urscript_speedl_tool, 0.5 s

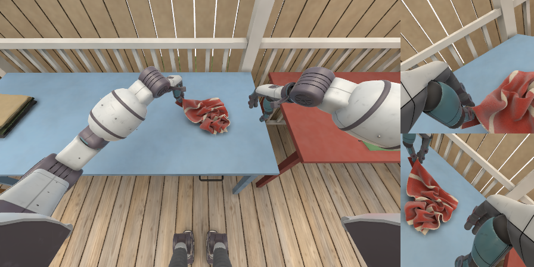R 254 510 435, 0 100 0, -31 0 95, 60, tips 21 18 153, 30 98 154, 6 98 155. L -103 562 571, 13 99 10, -9 11 -99, 0, tips 20 -46 154, 30 -63 155, 5 -61 153. Base. Head 0 58. Camera 1503, 0 85 53, 100 0 0

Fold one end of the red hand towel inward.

speedl(in_tool([0.000, 0.000, 0.000, 0.00, 0.00, 0.00]), a=5) # right
rq_move(127) # right
set_thumb([0.000, 0.000, 0.000]) # right
set_index([0.000, 0.000, 0.000]) # right
set_middle([0.000, 0.000, 0.000]) # right
speedl(in_tool([-0.078, 0.047, -0.169, -0.01, 0.18, 0.07]), a=5) # left
rq_move(255) # left
set_thumb([0.000, 0.000, 0.000]) # left
set_index([0.000, 0.000, 0.000]) # left
set_middle([0.000, 0.000, 0.000]) # left
set_base([0.000, 0.000, 0.000])
set_head([0.00, 0.00])
